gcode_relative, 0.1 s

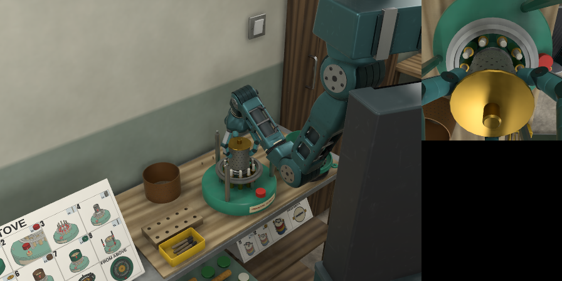R 484 118 195, 1 0 -100, -99 11 -1, 66, tips 0 -42 152, 36 21 152, -35 20 152. Base. Camera -667 501 1008, 82 -20 -54, -26 -97 -3

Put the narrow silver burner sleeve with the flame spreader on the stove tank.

G91 G1 X-0.3 Y0.1 Z-2.4 A-0.2 B-0.3 C0.0 S51.2
